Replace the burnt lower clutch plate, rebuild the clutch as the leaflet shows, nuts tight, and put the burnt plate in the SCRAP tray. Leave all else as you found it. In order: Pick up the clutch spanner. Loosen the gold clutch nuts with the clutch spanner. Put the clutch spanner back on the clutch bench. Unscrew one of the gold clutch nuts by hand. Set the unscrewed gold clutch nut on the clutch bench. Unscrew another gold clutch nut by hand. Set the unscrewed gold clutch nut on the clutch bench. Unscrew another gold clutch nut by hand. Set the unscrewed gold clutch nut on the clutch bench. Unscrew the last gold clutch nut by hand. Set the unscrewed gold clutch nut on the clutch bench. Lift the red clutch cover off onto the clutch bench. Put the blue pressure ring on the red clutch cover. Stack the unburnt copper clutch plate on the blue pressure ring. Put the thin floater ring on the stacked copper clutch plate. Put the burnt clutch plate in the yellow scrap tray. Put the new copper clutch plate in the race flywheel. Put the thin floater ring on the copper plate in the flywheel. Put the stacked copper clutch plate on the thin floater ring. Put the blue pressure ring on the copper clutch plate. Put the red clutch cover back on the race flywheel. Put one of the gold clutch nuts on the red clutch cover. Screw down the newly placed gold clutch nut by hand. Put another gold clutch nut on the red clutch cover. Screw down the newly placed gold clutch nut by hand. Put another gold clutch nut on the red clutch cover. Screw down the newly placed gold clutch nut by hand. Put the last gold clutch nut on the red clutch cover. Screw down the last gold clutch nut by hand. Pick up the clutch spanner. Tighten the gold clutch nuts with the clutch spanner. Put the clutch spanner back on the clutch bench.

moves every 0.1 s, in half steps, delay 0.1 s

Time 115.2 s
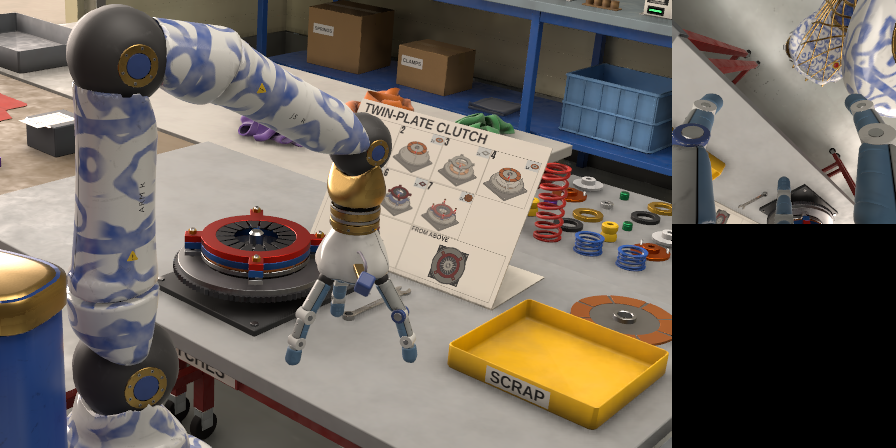C522 R517655547501600500406501535142t500418647i571541647m429541647e456560502

hold
R500496500
R500484500e500484500
R500466500e500466500
R500454500e500456500
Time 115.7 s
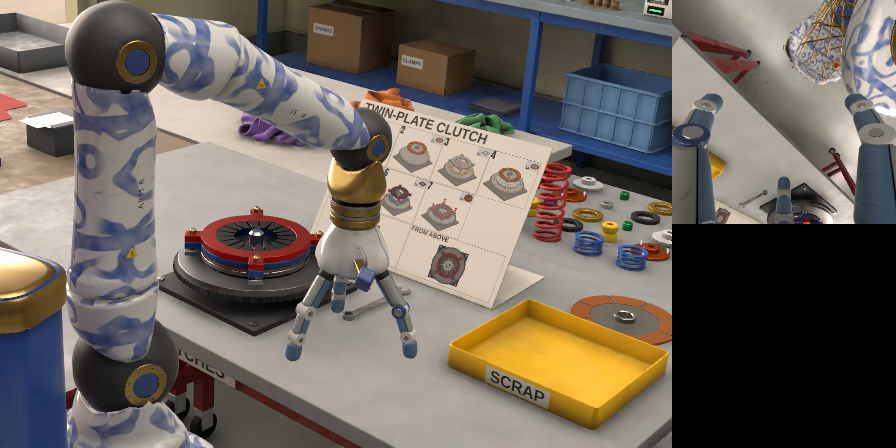C522 R517652547501600500406501535142t500418647i571541647m429541647e456559502

R500448500e497456499
R500450500e497458499
R500456500e500458500
R500458500e502458499
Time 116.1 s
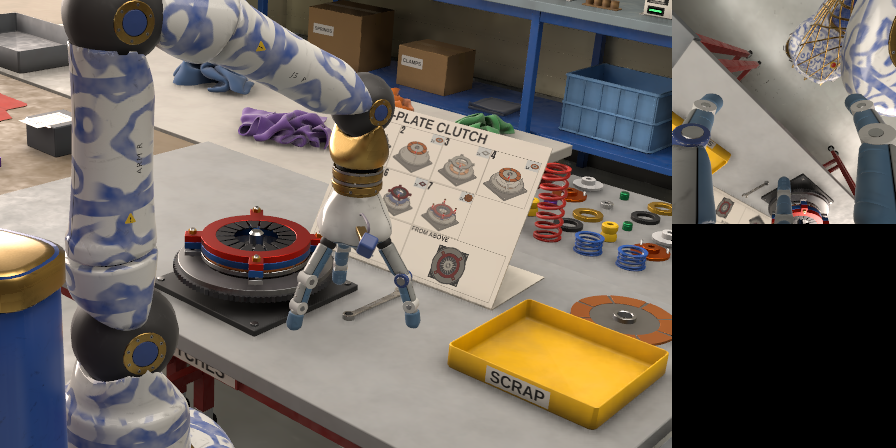C522 R517642547501600500406501535142t500418647i571541647m429541647e455550502

R500458500e500458500
R500458500e500458500
R500462500e503458501
R500474500e506460504
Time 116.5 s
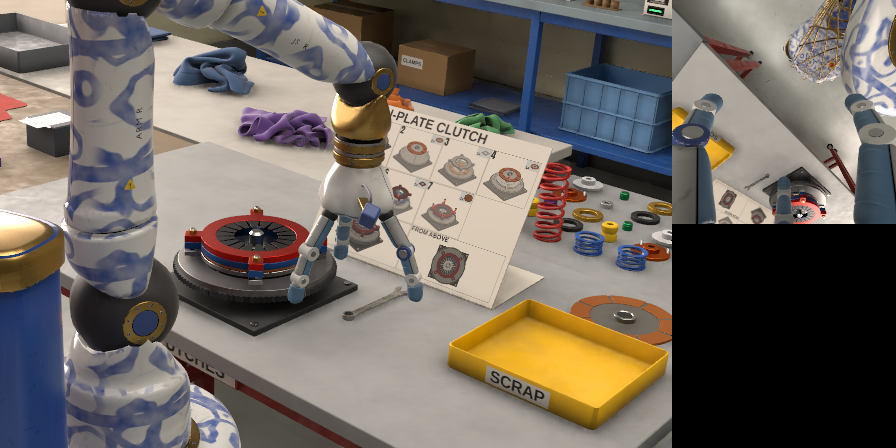C522 R517633547501600500406501535142t500418647i571541647m429541647e455541502

hold
hold
hold
hold
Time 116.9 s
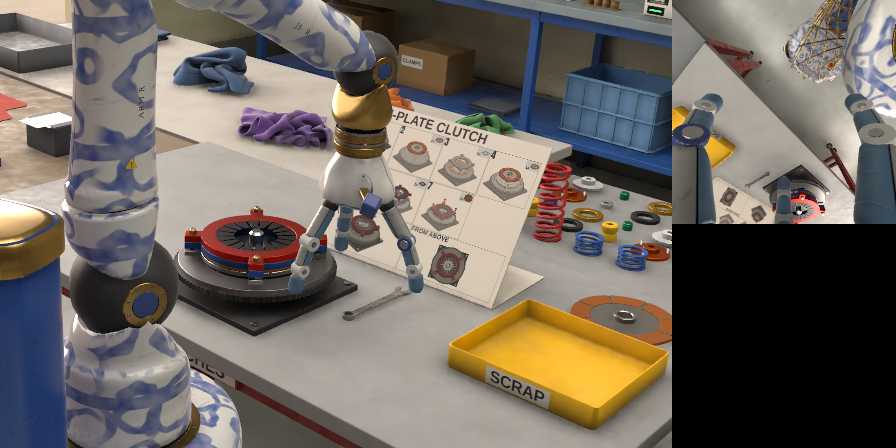C522 R517631547501600500406500535142t500418647i571541647m429541647e456536502

hold
B501501499
B504506497
B509514492
B514522486
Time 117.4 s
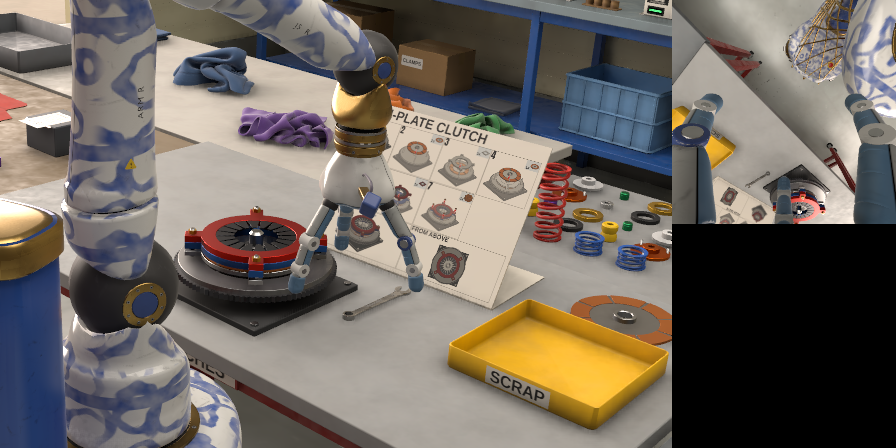C522 R516631547501600500406500535142t500418647i571541647m429541647e455536503

B520530481
B526538477
B530545473
B534550469
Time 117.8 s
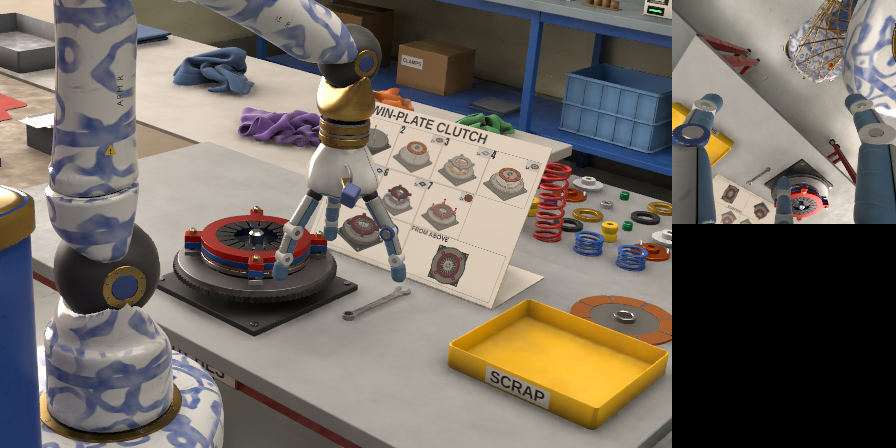C522 R511631555501600500408500540142t500418647i571541647m429541647e448536515

B537553466
B539556465
B540558465
B540558464
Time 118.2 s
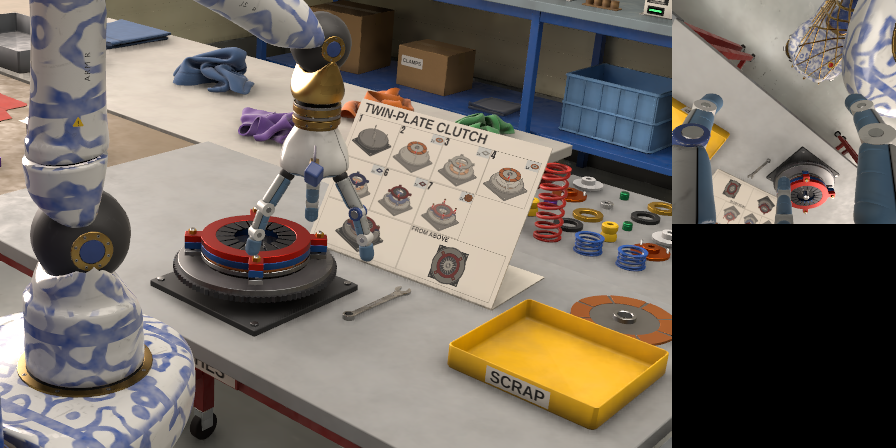C522 R502631572501600500413500549142t500418647i571541647m429541647e435536537

B539556465
B537554466
B534550469
B531545473
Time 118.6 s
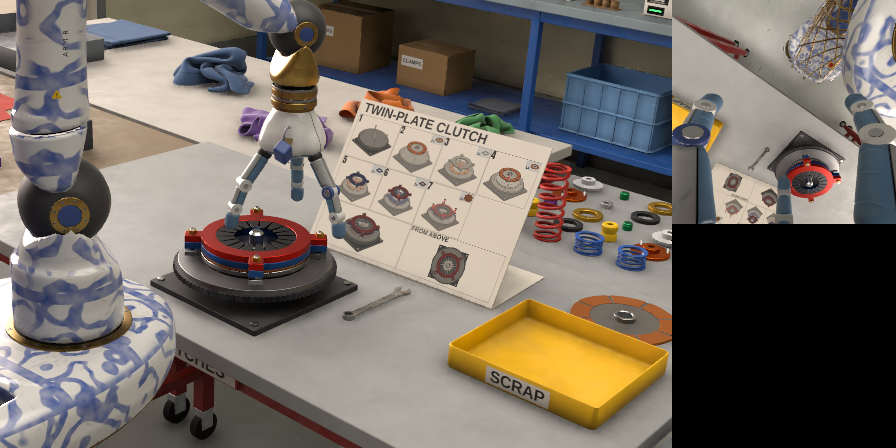C522 R494631590501600500418501557142t500418647i571541647m429541647e425536562

B526539476
B521531481
B515523486
B509514491
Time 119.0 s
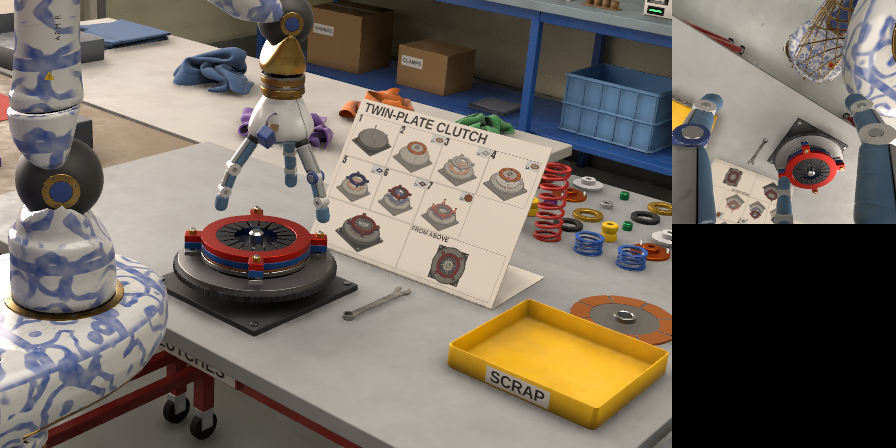C522 R490631603501600500422501563142t500418647i571541647m429541647e419536581

hold
hold
hold
hold
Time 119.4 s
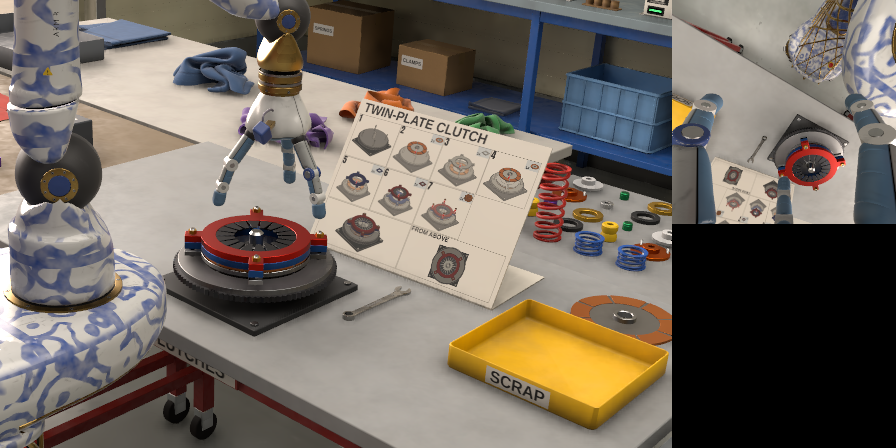C522 R489631606501600500423501564142t500418647i571541647m429541647e417536585

hold
hold
hold
hold
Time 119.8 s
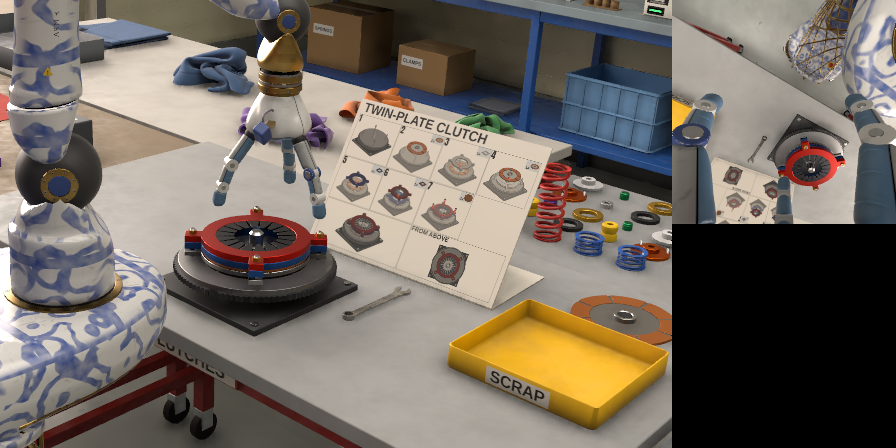C522 R489631606501600500423501564142t500418647i571541647m429541647e417536585

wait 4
R503504503t500506500i495497500m505497500
R505508509t500512500i490494500m510494500
R509512513t500511500i490494500m510494500
R510516518t500509499i491495499m509495499
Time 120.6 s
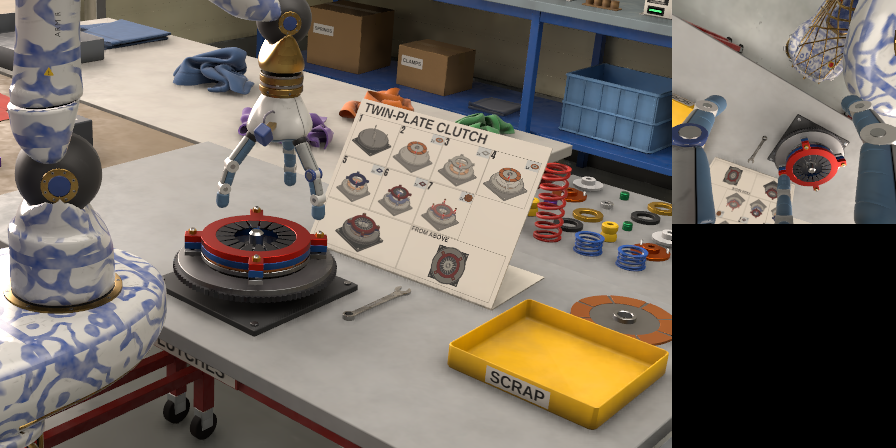C522 R490632607501600500423501564135t500425647i565538647m435538647e419536585

R514522522t500506500i491495500m509495500
R518526527t500505500i490495500m510495500
R519530531t500506500i490494500m510494500
R522534534t500507500i490494500m510494500
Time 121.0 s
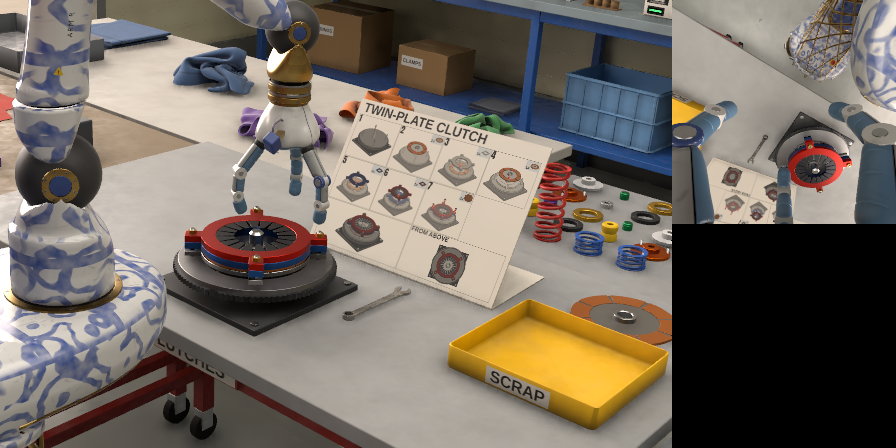C522 R493637611500600500423500564110t500435647i553531647m447531647e425537587

R523534535t500508500i490494500m510494500
R523534535t500508500i490494499m510494499
R523534535t500508500i490494494m510494494
R522536534t500508500i490494490m510494490
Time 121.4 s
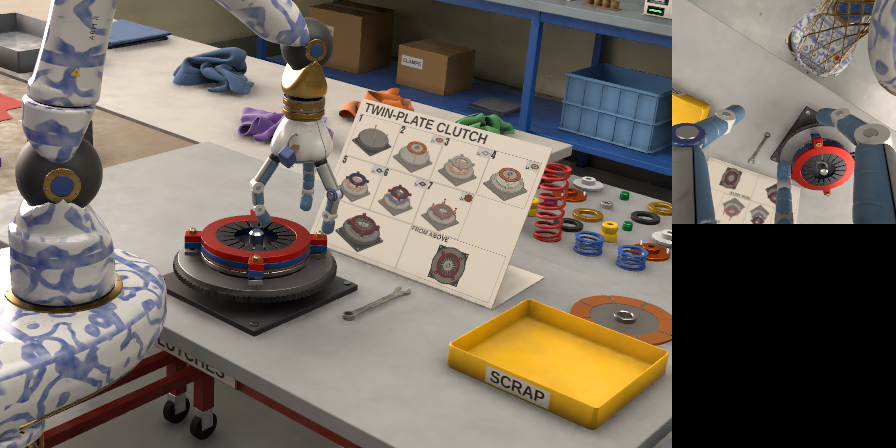C522 R498644619500600500423500564085t500444647i541524647m459524647e435538591

R522534534t500508500i489494488m511494488
R522534534t500511495i490494491m510494491
R523534535t500512491i491495495m509495495
R523536535t500512488i497499498m503499498
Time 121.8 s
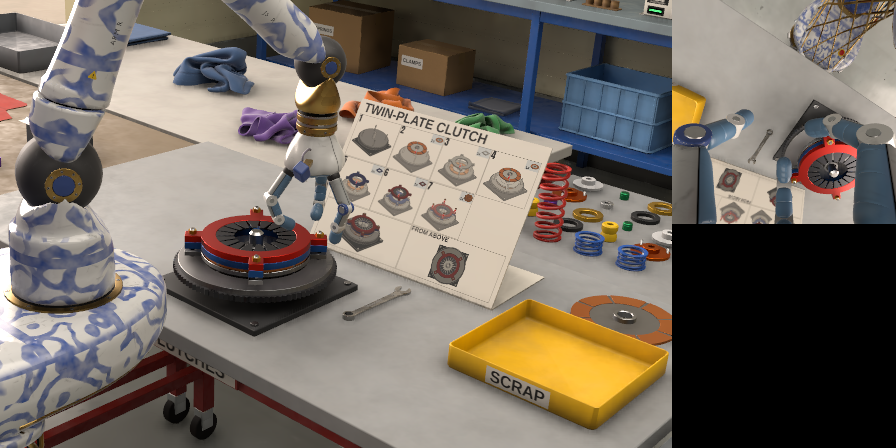C522 R503651626500600500423500564056t500455646i527516634m473516634e444541595

R523534535500502500500t500512491i497498500m503498500
R520534535t500509494
R522536537t500507498
R523536535t500499502i494496497m506496497
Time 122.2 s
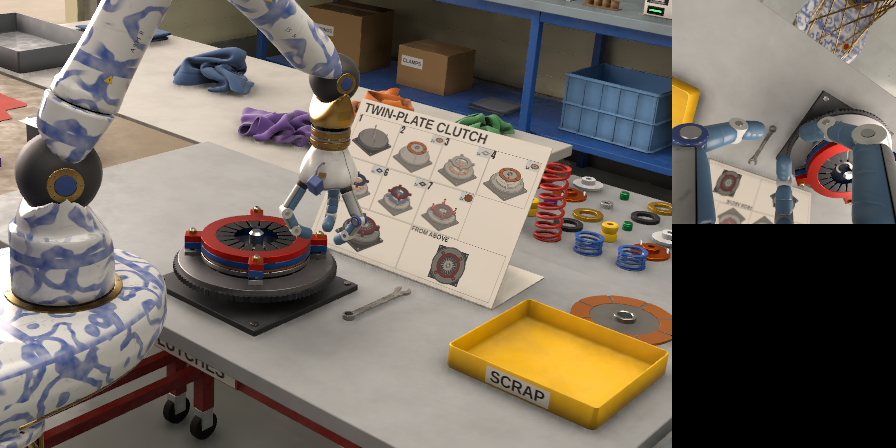C522 R508659633500600499424500565038t500471633i523513633m477513633e453546601

R523534535t500494502i499500500m501500500
R522534534t500500499i501501500m499501500
R522534534t500505498
R522534534
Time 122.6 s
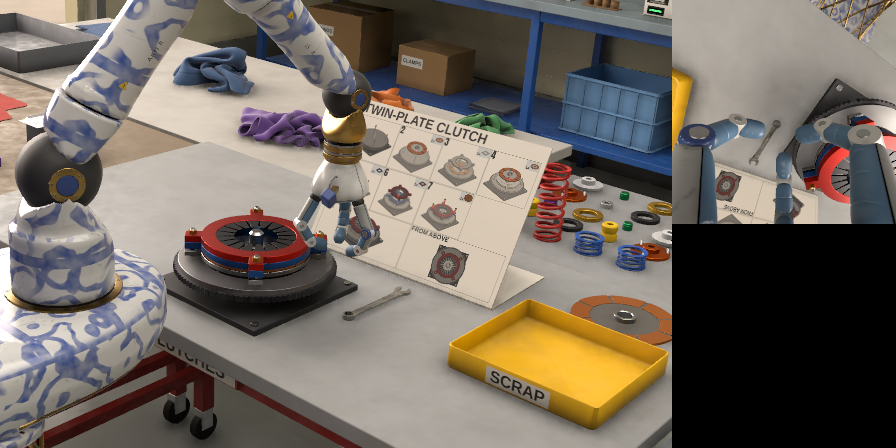C522 R513666641500600499424500565036t500469634i520512632m480512632e461551607

R523536535
R523536535
R523534535
R523534535
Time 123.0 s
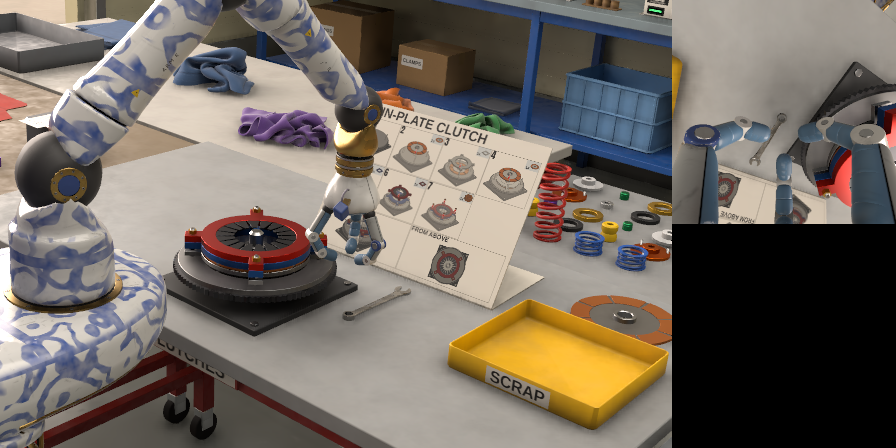C522 R518674648500600499424500565034t500475633i522513632m478513632e468558613

R523534535
R520536535
R520536535503502500500
R523534535
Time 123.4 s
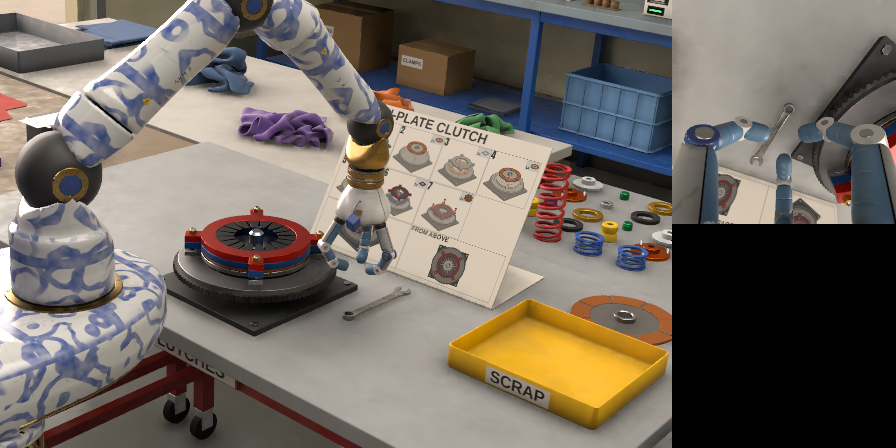C522 R522682656500600499424500565034t500475633i522513632m478513632e473566618

R525534534502500499500
R522534534
R519530531
R517526525
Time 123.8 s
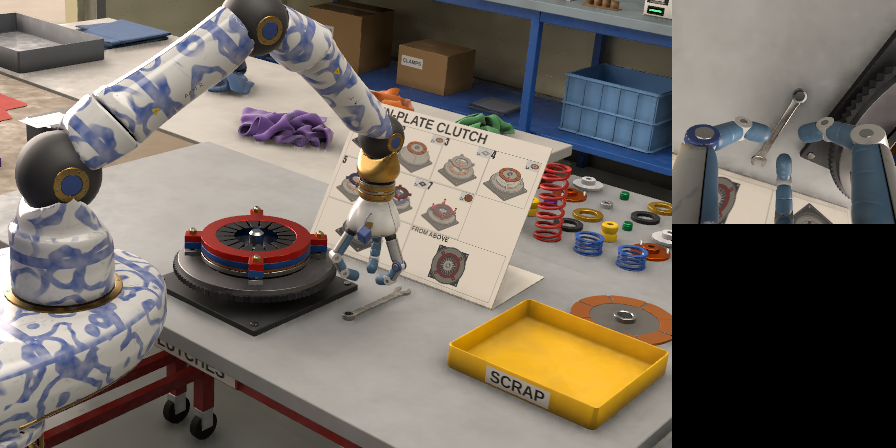C522 R527689663500600500424500565034t500475633i522513632m478513632e478576623

R513520521
R510516518
R508512512
R507508508
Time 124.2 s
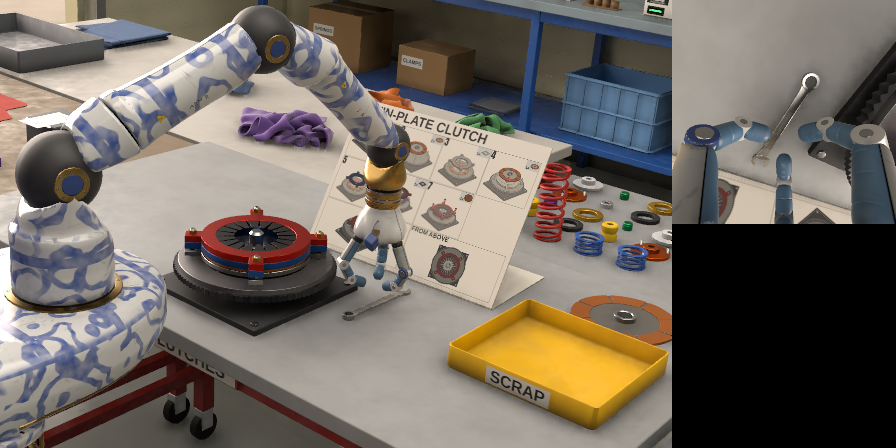C522 R530694668500600500424500565034t500475633i522513632m478513632e480582626

hold
hold
hold
R497514503
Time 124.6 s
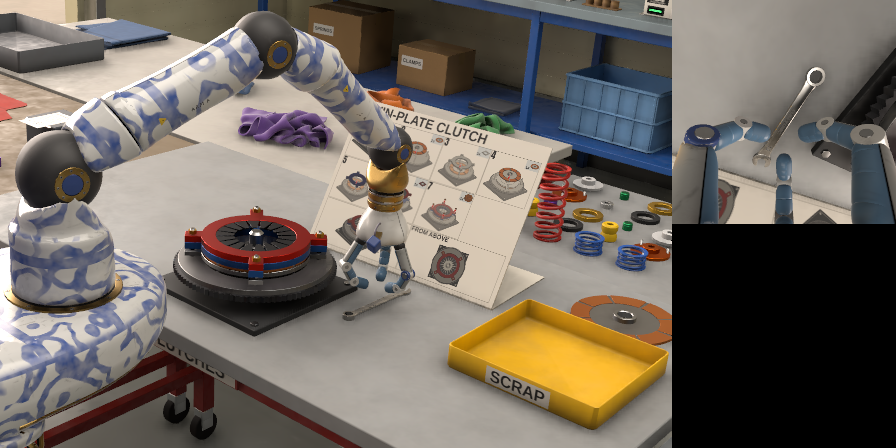C522 R531695669500600500424500565034t500475633i522513632m478513632e481584627

R495528507500498500500
R495536507
R498536504
R500528503
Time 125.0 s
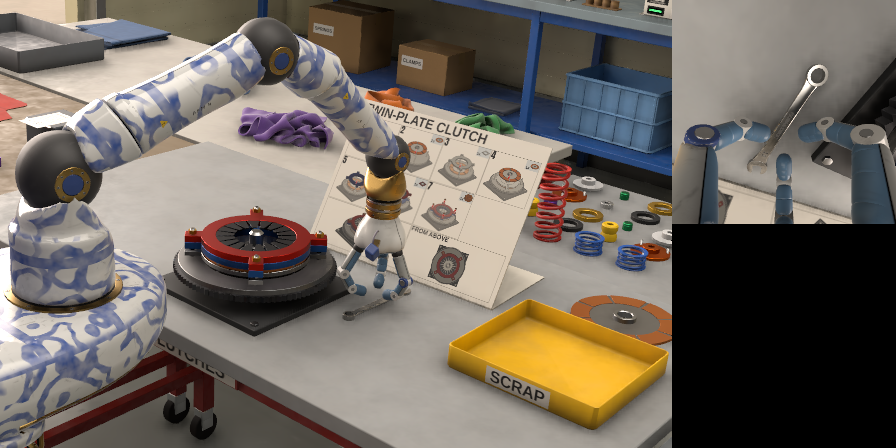C522 R531700670500600500423500564034t500475633i522513632m478513632e482587628

R500518500
R499508498
hold
R500500500
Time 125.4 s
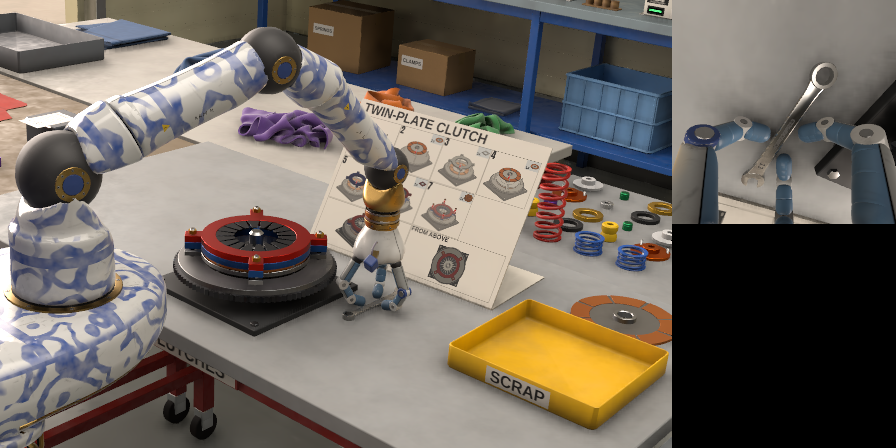C522 R531704670500600500423500564034t500475633i522513632m478513632e483590629

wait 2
R498502501
R497504503
R497504503
Rt500502500i498499500m502499500
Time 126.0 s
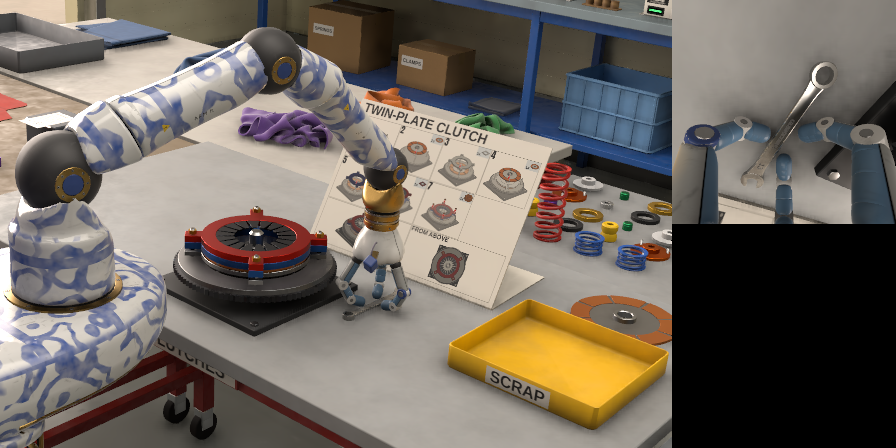C522 R530704671500600500423500564034t500475632i522513632m478513632e482590629

Rt500505500i496498500m504498500
hold
R500504500i496498501m504498501
Rt500502501i496498501m503498501
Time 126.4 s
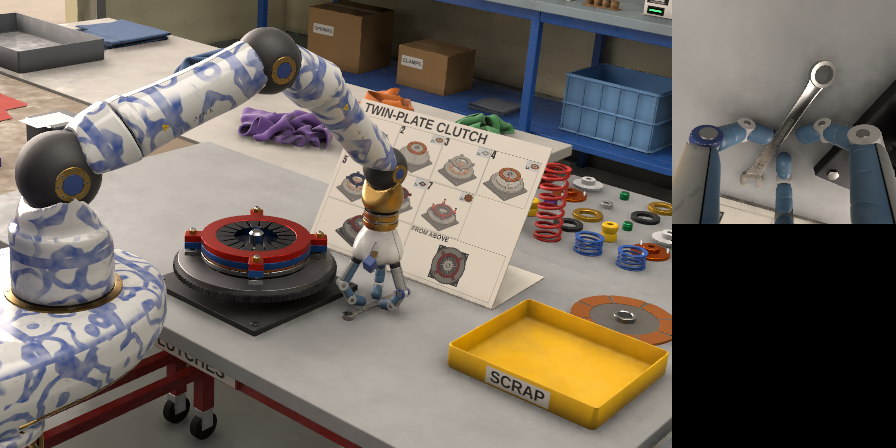C522 R530704671500600500423500564027t500479632i519511632m481511632e482590630

Rt500502501i496498501m503498501
Rt500503500i496498500m504498500
Rt500503500i496497500m504498500
Rt500498500i496497500m504498500
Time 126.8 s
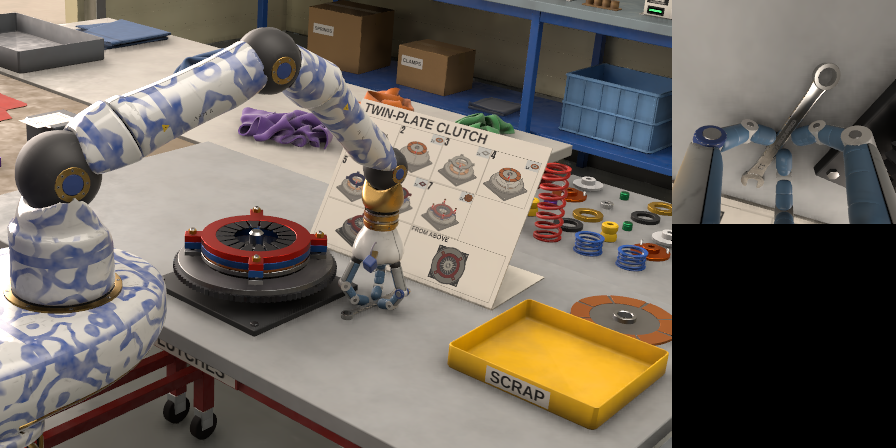C522 R530704671500600500423500564019t500482632i514509632m485509632e482590630

Ri496497500m504497500
R499504498i496497500m504497500
Ri496497500m504497500
Rm504497501
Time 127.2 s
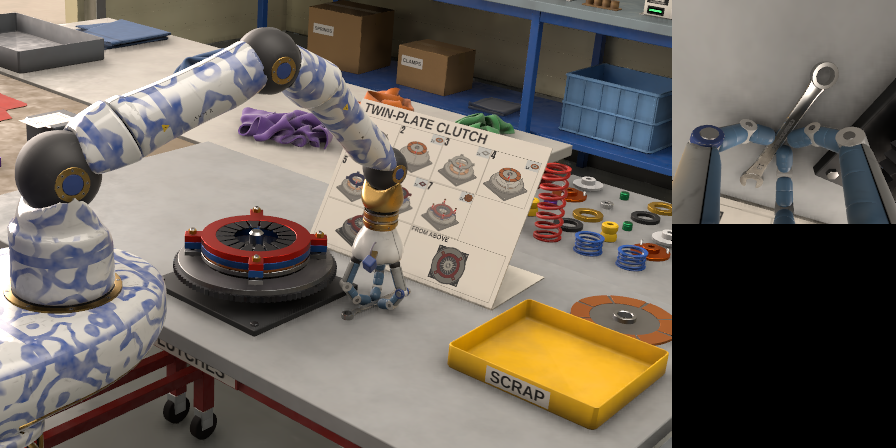C522 R530704671500600500423500564013t500480632i510507632m490506632e482590630

Ri496497500
Ri496497500m504497500
Ri496497500m504497500
R502504499t500503499i499499498m502499498
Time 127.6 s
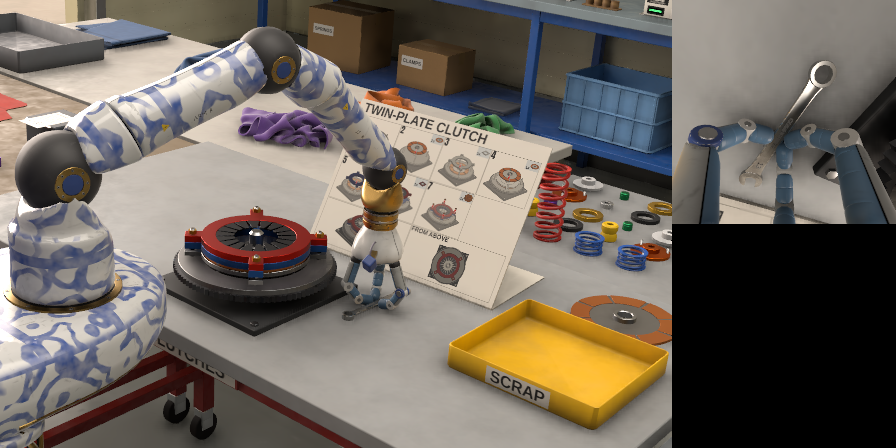C522 R530704671500600500423500564009t500479633i507505633m493504633e482590630

R502504499t500505498i496497496m504497496
hold
hold
R500494500
R500488500
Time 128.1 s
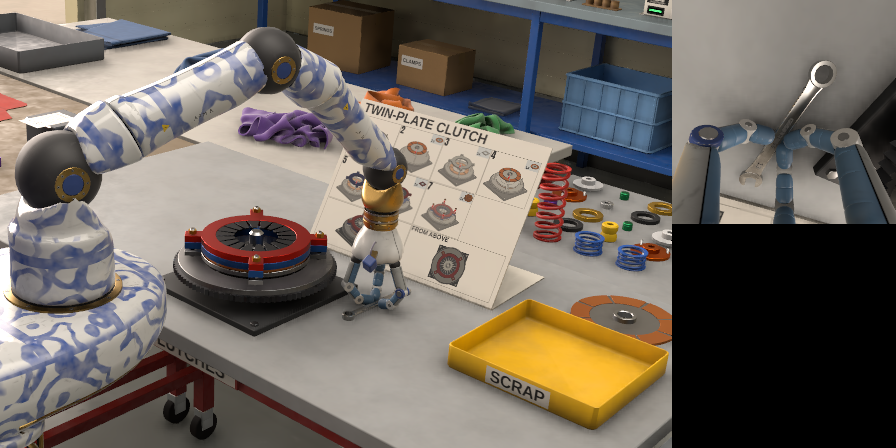C522 R530704671500600500423500564008t500480632i507505632m493505632e482590630

R500480500
R500474500
R500472500t500505498i495497497m505497497
R500474500
